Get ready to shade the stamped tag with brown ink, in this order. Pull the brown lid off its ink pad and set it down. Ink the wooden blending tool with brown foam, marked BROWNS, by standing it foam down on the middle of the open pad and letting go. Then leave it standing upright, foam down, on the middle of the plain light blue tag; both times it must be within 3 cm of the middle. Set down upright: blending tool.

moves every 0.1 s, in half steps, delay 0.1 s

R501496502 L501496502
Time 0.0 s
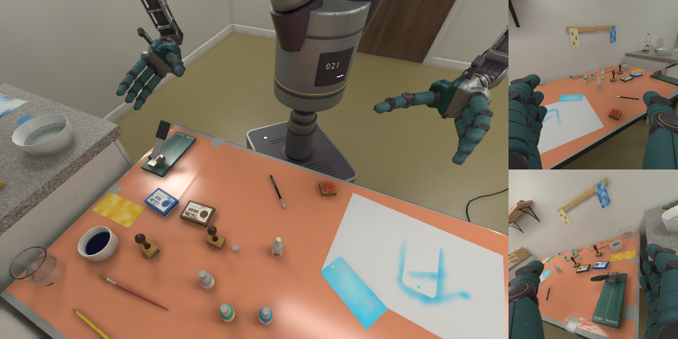C550 R406612442501506400410543502202t500381732i537616735m500616735r463616735e402499501 L611609377420507441442508581202t500620732i537383734m500383734r463383734e712504468

Li500496499r500497499
Li500483493r500483493
Li500473487r500472487
Li500464479r500463478
Li500474483r500474482
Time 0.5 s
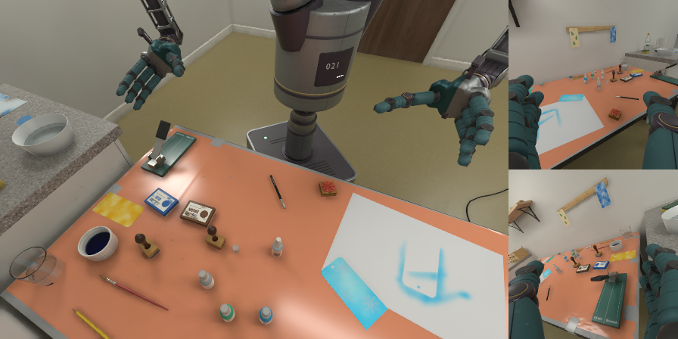C550 R405612442501506400410543502202t500381732i537616735m500616735r463616735e402498501 L611609377420508441442508581202t500620732i537361725m500383734r463361725e712504468

Li500482486r500481485
Li500491492
Lr500495496
Lt500499500m500501500
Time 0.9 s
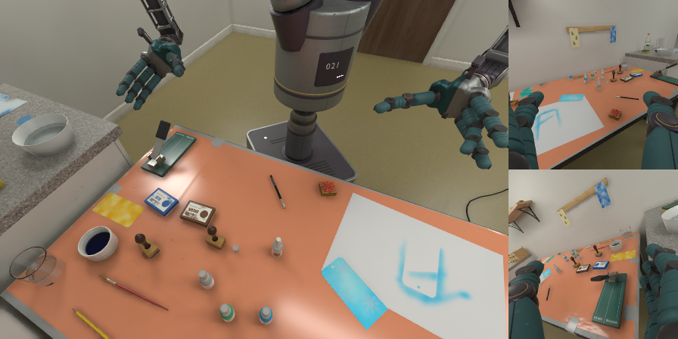C550 R405612442501506400410543502202t500381732i537616735m500616735r463616735e402498501 L611609377420507441442508581202t500620732i537338708m500383734r463337708e712504468

R507498492t500506500i500494500m500494500r500494500 Lt500494500m500506500
R514500475502498504500t500511500i500489500m500489500r500489500 Lt500489500m500512500
R523502452506492508500t500511500i500489500m500489500r500489500 Lt500489500m500512500
R529504438513484516500t500509499i500489499m500489499r500489499 Lt500491500m500511500
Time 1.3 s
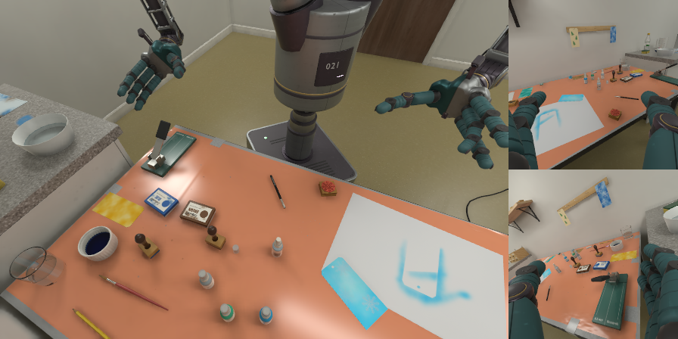C550 R407612439501507400409542502189t500389733i537607735m500607735r463607735e402497498 L611609377420507441442508581190t500611732i537336707m500393735r463336706e712504468

R530502431517478520500t500507499i500489499m500489499r500489499 Lt500493500m500511500
R529500434521474523500t500506500i500489500m500489500r500489500 Lt500494500m500511500
R527500439523474522500t500507500i500488500m500488500r500488500 L502498504t500494499m500511499
R528500441524474524500t500508500i500487500m500487500r500487500 Lt500493499m500511500
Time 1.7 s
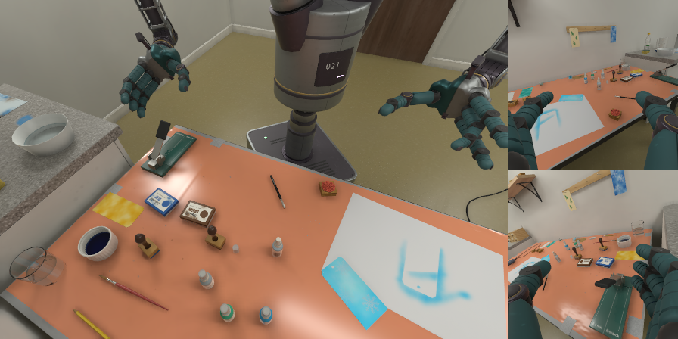C550 R413614425514520403405529492167t500398732i537593734m500593734r463593734e406487485 L611609377420507441442508581167t500602733i537336707m500407735r463336706e712504468

R527500439522474525500t500508500i500488500m500488500r500488500 Lt500492499m500512500
R529500438522474525500t500509499i500488500m500488500r500488500 Lt500491500m500513500
R527502439522474525500t500509499i500487500m500487500r500488500 Lt500491500m500512500
R527502439522476525500t500510499i500488500m500488500r500488500 Lt500491500m500511500
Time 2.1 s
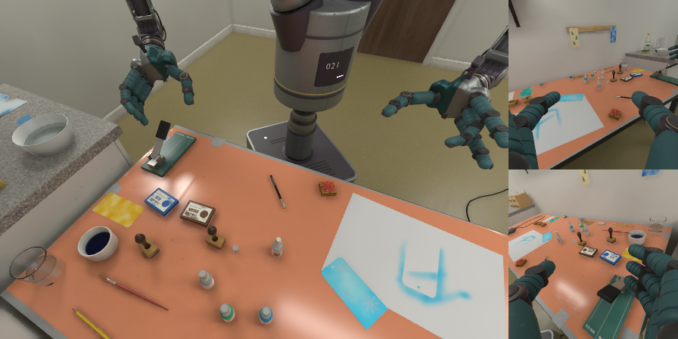C550 R420616412526536411404514478140t500408732i537577734m500577734r463577734e413474472 L611609377420507441441508581142t500593732i537336707m500423734r463336706e712504469

R527504439522476525500t500511500i500488500m500488500r500488500 Lt500491500m500505500
R529504438524476524500t500512500i500488500m500488500r500488500 Lt500490500m500504500
R531504437524474524500t500512500i500488500m500488500r500488500 Lt500489500
R531502437522476525500t500512500i500488500m500488500r500488500 Lt500489500
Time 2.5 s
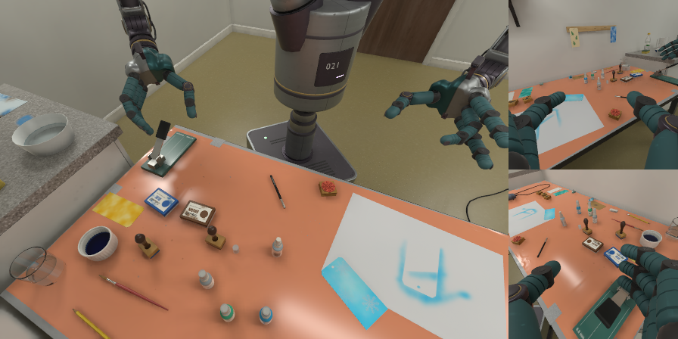C550 R425618400533554422407503463113t500421732i537562734m500562734r463562734e424462461 L611609377420507441441508581124t500582732i537336707m500430734r463336706e712504469

R529504438522476525500t500511500i500495500m500495500r500495500 Lt500501500m500502500
R529506438522476525500t500512500i500496500m500496500r500495500 Lt500496500i500504504m500513499r500505504
R530508435522474525500t500512500 Lt500500499i500499500m500501500r500501500
R531508437522476525500t500512500i500498500m500498500 Lt500496500m500497500r500499499
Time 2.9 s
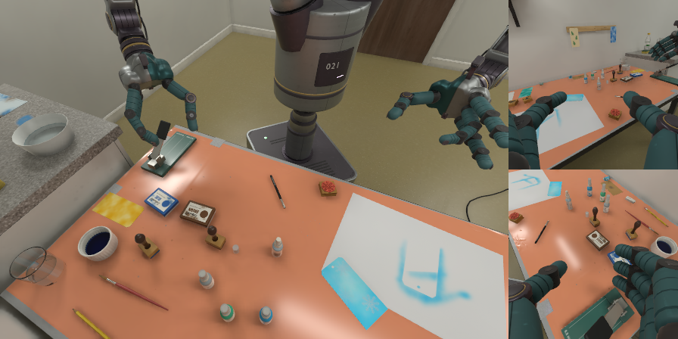C550 R431621387535570437416495447091t500435732i537554734m500554734r463554734e434454452 L611609377420508441441508581111t500576732i537337708m500438734r463338709e713504469

R531508437522476525500t500503500i500497500m500497500r500497500 Lt500495500i500499499
R532510439520476526500t500510499i500493499m500493499r500493499
R531510437520476526500t500504500i500499500m500499500r500501500
R530512440520476526500t500508499i500498500m500498500r500499500 Li500498498
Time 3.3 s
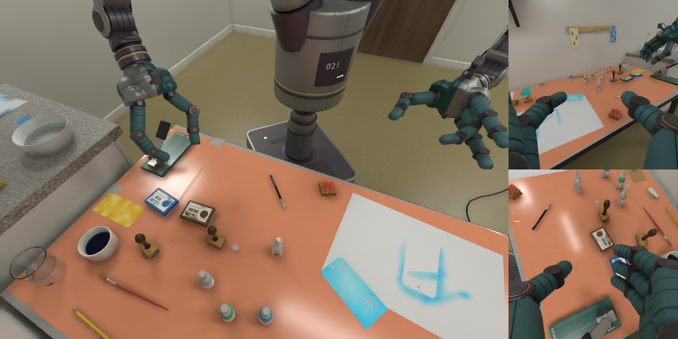C550 R437625374532583454428490432076t500444731i537549734m500549734r463549734e444450442 L611609377420508441441508581112t500572732i537338708m500432734r463336706e712504469

R530514440520476526500t500500501i500503501m500503501r500503501e553498437
R531518442520476526500r500502500e552506435
R530520440520476526500r500502500e556514429
R531524442520476526500t500499500i500501500m500501500e566520419
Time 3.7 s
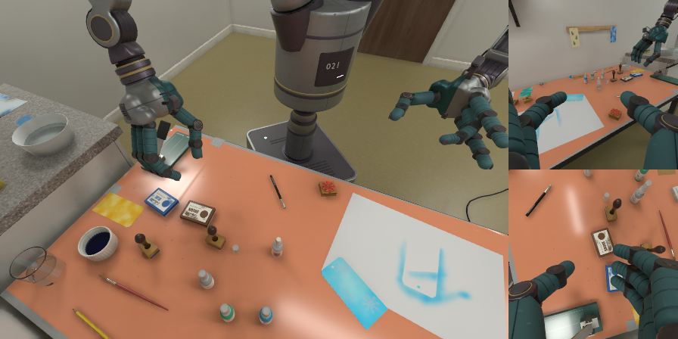C550 R442628364525592469440490420076t500446732i537551735m500551735r463551735e452450433 L611609377420508441441508581111t500571732i537338709m500432734r463336706e713504469

R531526442520476526500e576526412
R531532446520476526500e583534408
R530540449520476526500e590546404
R527550452520476526500
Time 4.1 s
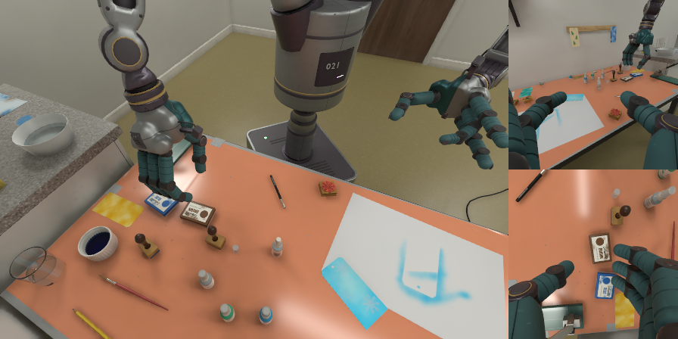C550 R448635351512599488458494409078t500445732i537552735m500552735r463552734e469457413 L611609377420508441441508581111t500571732i537338709m500432734r463336706e713503469

R523556461516480523500
R516556478511486517500
R506542495
R501520506
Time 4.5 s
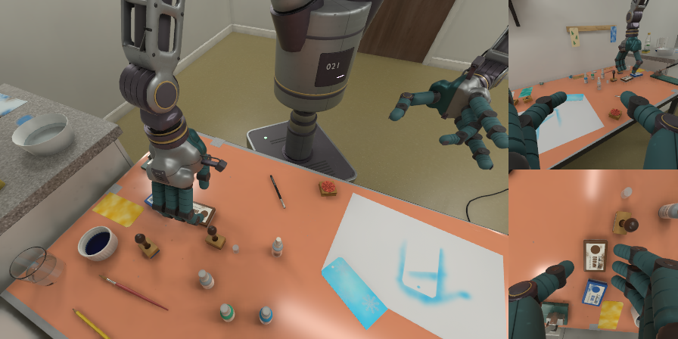C550 R452647343500600499470499404078t500445732i537552735m500552735r463552734e482468399 L611609377420508441441508581111t500571732i537338709m500432734r463336706e713503469

R499502507 L500494504
hold
R502498504
hold
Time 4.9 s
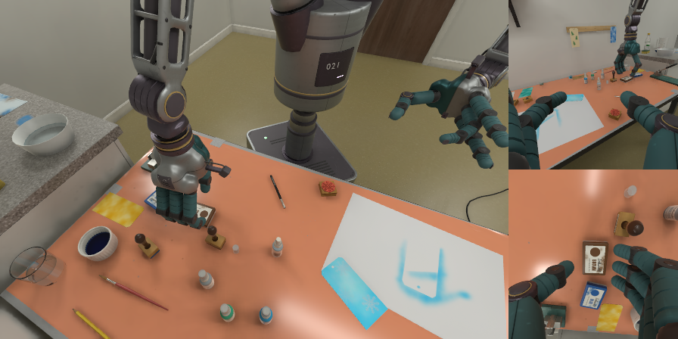C550 R452648344500600498471498404078t500445732i537552735m500552735r463552734e482468399 L611609377420508441441508581111t500571732i537338709m500432734r463336706e713503469

L501498502
R500494504 L502496504
R501492506
hold
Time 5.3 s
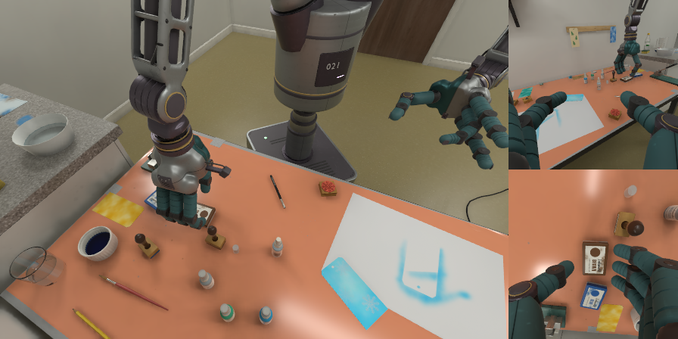C550 R452648344500600498470498405078t500445732i537552735m500552735r463552734e482468399 L611609377420507441442508581111t500571732i537338709m500432734r463336706e713503469

R500496504
hold
hold
R493512499500502500500
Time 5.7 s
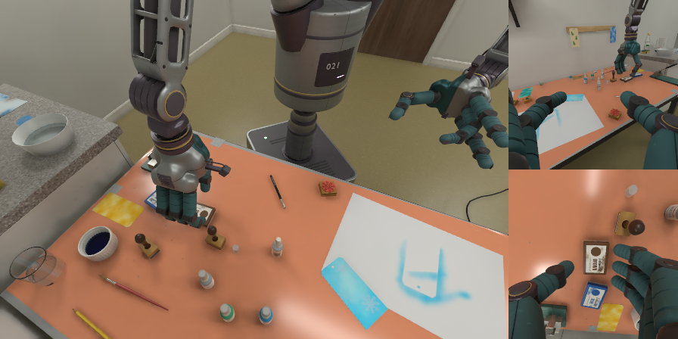C550 R452648344500600498470498404078t500445732i537552735m500552735r463552734e482468399 L611609377420507441442508581111t500571732i537338709m500432734r463336706e713503469

R486530498500504500500
R486548498500506500500
R491554500498508501500
R496544502
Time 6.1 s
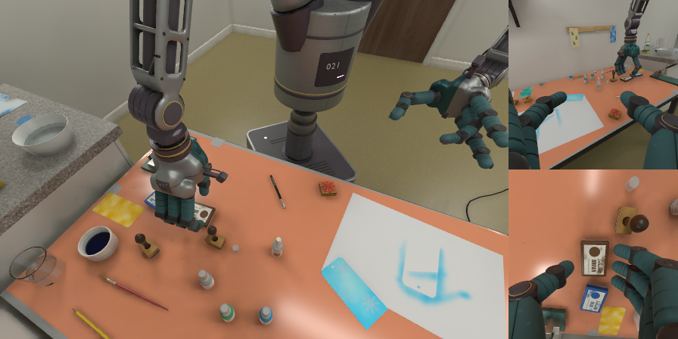C550 R450656343500600499467499405078t500445732i537552735m500552735r463552734e480476396 L611609377420508441441508581111t500571732i537338709m500432734r463336706e713503469

R499530503
R503514501
R504508503
R501502502
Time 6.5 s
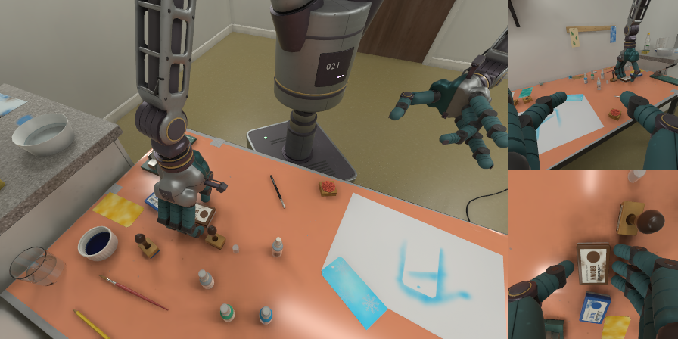C550 R449662343499600499466499406078t500445732i537552735m500552735r463552734e479479394 L611609377420508441442508581111t500571732i537338709m500432734r463336706e713503469

hold
hold
hold
Rt500503500i500497500m500497500r500497500
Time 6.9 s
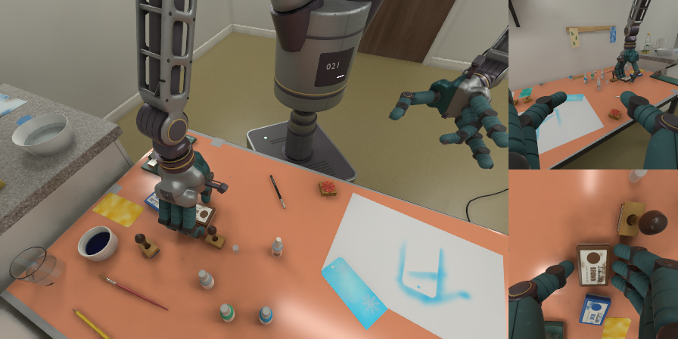C550 R449663343499600499466498406078t500445732i537552735m500552735r463552734e479480394 L611609377420507441442508581111t500571732i537338709m500432734r463336706e713503469

Rt500505500i500494500m500494500r500495500
hold
R501498502t500505500i500494500m500494500r500495500
Rt500505500i500494500m500494500r500495500
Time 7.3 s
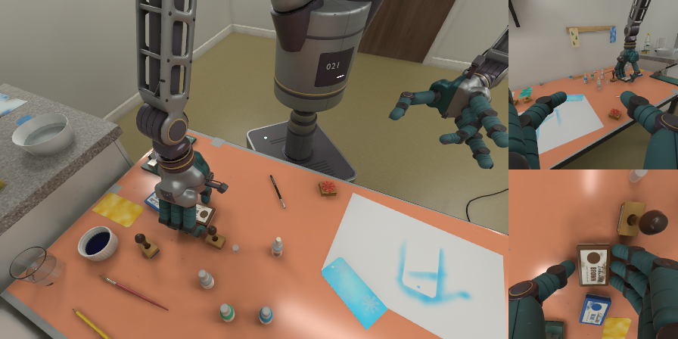C550 R449663343499600499466499406071t500448732i537547735m500547735r463548735e479480394 L611609377420507441442508581111t500571732i537338709m500432734r463336706e713503469

Rt500505500i500494500m500494500r500495500
Rt500505500i500494500m500494500r500495500
Rt500501500i500499500m500499500r500495500
Ri500499499m500498499r500499500
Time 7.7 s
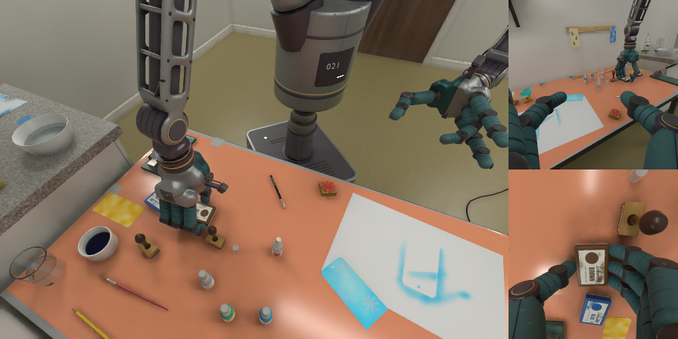C550 R449663343500600499466499406063t500451732i537541735m500542735r463543735e479480394 L611609377420507441442508581111t500571732i537338709m500432734r463336706e713503469

Rt500512497i500494498m500494498r500496499
Rt500522494i500488497m500488497r500491498
Rt500530491i500485496m500485496r500487496
R501494502t500528492 L499496503
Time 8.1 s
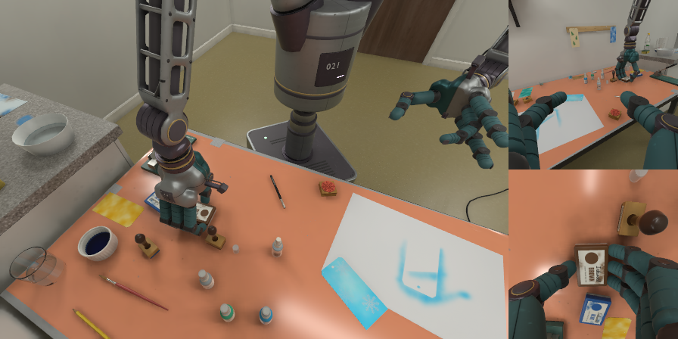C550 R449663343499600499466499406060t500452731i537540734m500541735r463542734e479480394 L611609377420507441442508581111t500571732i537338709m500432734r463336706e713503469

R501474502m500485496 L487494502499500498500
R501450502r500487497 L473490500498502496500
R501416502500504496500 L458486497497504490500
R506398504501510488500 L451486496498506483500
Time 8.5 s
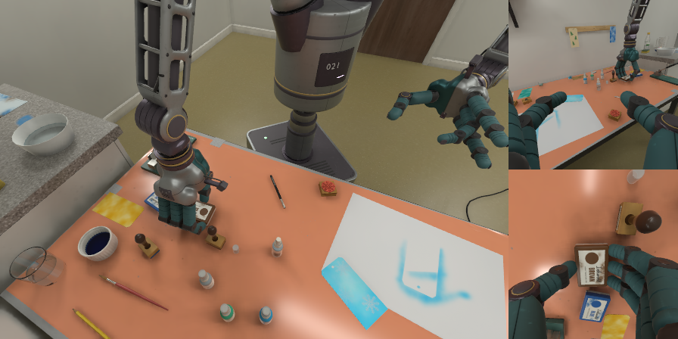C550 R449657343499600498466498406060t500453731i537540734m500541734r463541734e480473397 L607608377419508442442509581111t500571732i537338709m500432734r463336706e711502467

R515398503502518481500 L443484493498508479500
R529410508504524473500 L438482493496510475500
R547424508505526470500 L437484492495512473500
R556434509504526469500 L439484491495512473500
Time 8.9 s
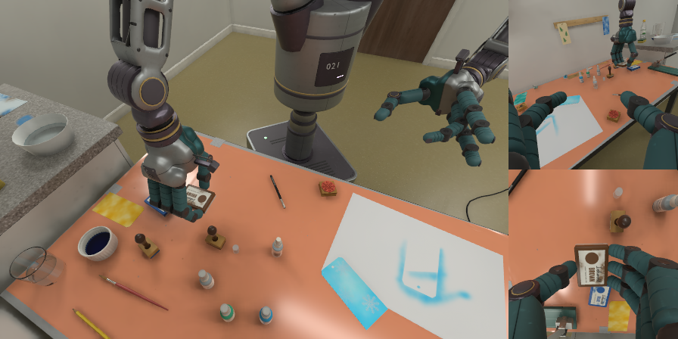C550 R453638344512599498454504411060t500453731i537540734m500541734r463541734e475461406 L595606375418519446449520584111t500571732i537338709m500432734r463336706e705492462

R572448513504526469500 L437486492498510474500
R577456514504528469500 L437486492498510474500
R584464515504528469500 L437488492495510473500
R584472515504526469500 L439488491495510473500
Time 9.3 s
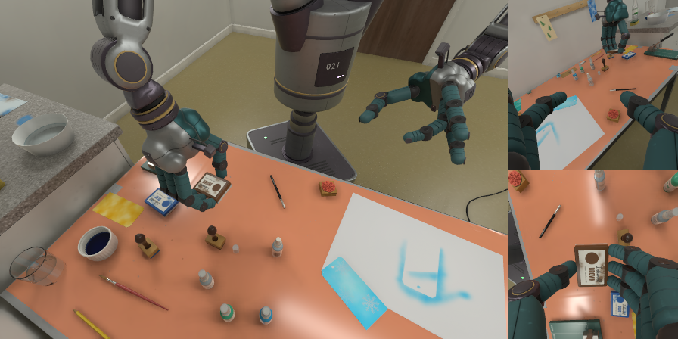C550 R468628346531595496440516422060t500453731i537540734m500541734r463541734e470457412 L582604373419532452460529587111t500571732i537338709m500432734r463336706e697483457

R585480517503526467500 L439492491496510475500
R587484516503526467500 L438494489496510475500
R585486517501528468500 L437496487495510473500
R590490517502528470500 L437498487495510473500
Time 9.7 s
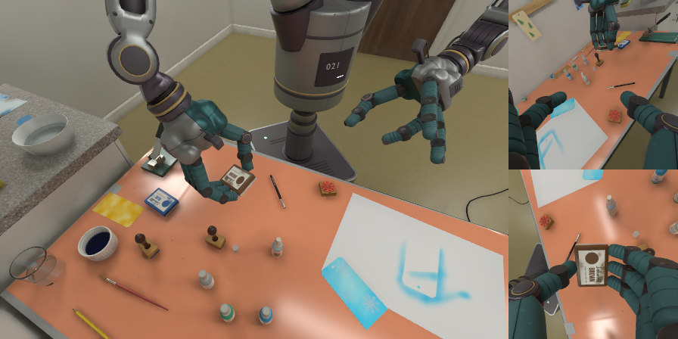C550 R485625349548587491431531434060t500453731i537540734m500541734r463541734e465456416 L570604370422545457473538588111t500571732i537338709m500432734r463336706e686475451

R589494520502528470500e472518503 L437502487495510473500
R591496519503526467500e470526499 L441508485495510473500
R588500518501526468500 L442514483495508473500
R590502517501526468500 L443520480496508475500
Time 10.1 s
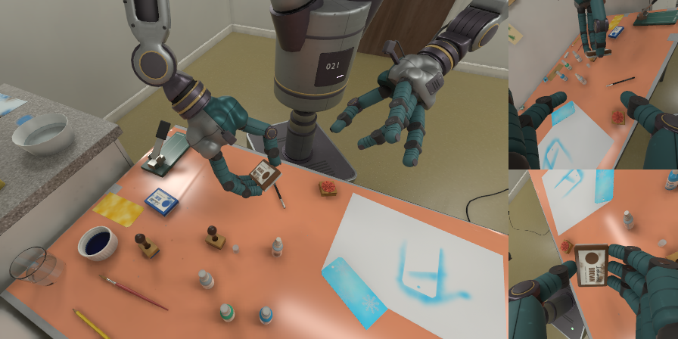C550 R503624351562576482428546448060t500453731i537540734m500541734r463541734e460458418 L557606366428557461487544589111t500571732i537338709m500432734r463336706e672469443

R591502519502526470500 L447526480498506483500
R589502520502524474500 L460530480497502490500
R576502517502516481500 L472526485
R556500514501508488500 L481518489
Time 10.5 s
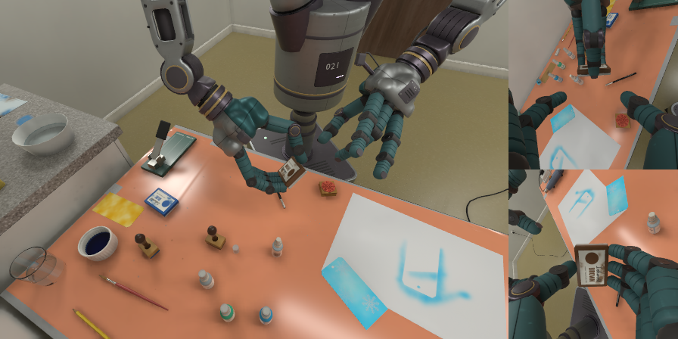C550 R519625354570566473430559460060t500453731i537540734m500541734r463541734e455463418 L548612363432564463495546589111t500571732i537338709m500432734r463336706e661469437

R529496508 L491508496
R512496505
hold
L504496503499500498500
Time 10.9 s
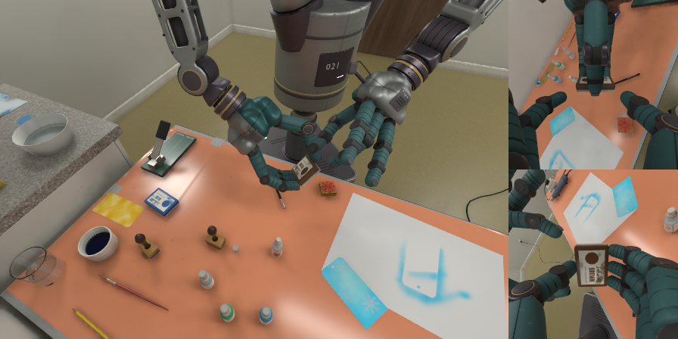C550 R526625355572563471431562463060t500453731i537540734m500541734r463541734e453465418 L545615361433564462495547588111t500571732i537338709m500432734r463336706e655469433

hold
hold
hold
hold
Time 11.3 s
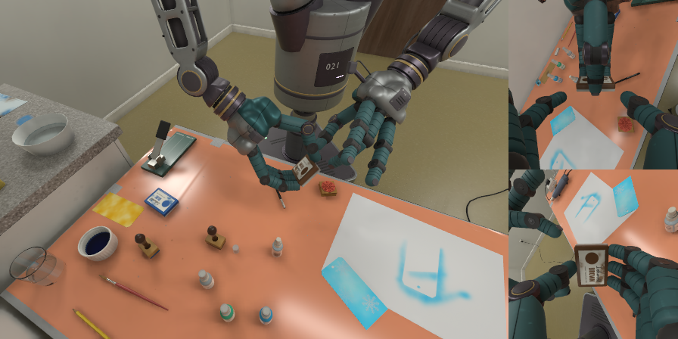C550 R526625355572562471431562463060t500453731i537540734m500541734r463541734e453465417 L545615361433564462496547588111t500571732i537338709m500432734r463336706e655469433

R504494503 L502496504
hold
hold
R501496502 L502496504
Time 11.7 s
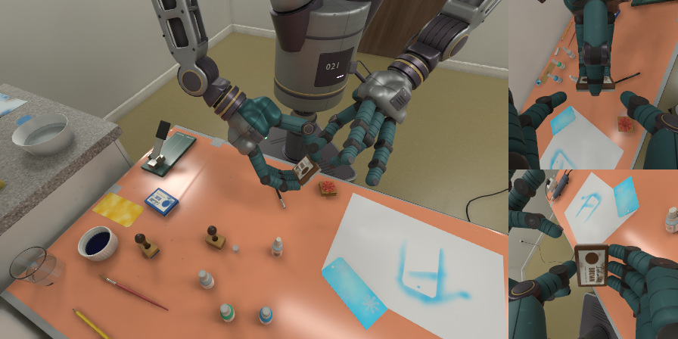C550 R527625355572562471431562463060t500453731i537540734m500541734r463541734e453465417 L545615361433564462495547588111t500571732i537338709m500432734r463336706e655468434

hold
hold
L498498501
L485512497
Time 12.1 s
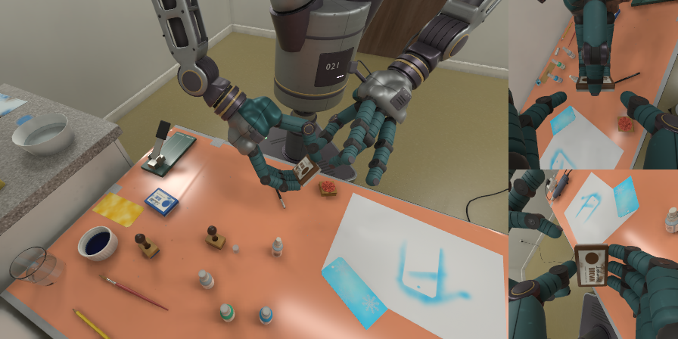C550 R527625355572562471431562463060t500453731i537540734m500541734r463541734e453465417 L545615361433564462495547588111t500571732i537338709m500432734r463336706e655468434

L470526490
L456540484e458542461
L454540481e455544460
L465532484e459536469
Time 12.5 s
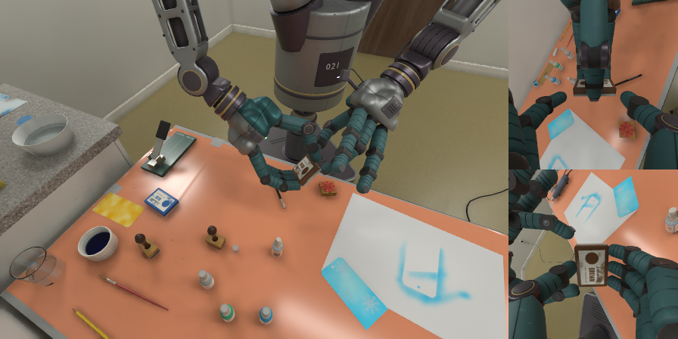C550 R527625355572563471431562463060t500453731i537540734m500541734r463541734e453465417 L539621358433564463496547588111t500571732i537338709m500432734r463336706e648476427

L477518490e467520479
R502496504 Le478510489
hold
hold
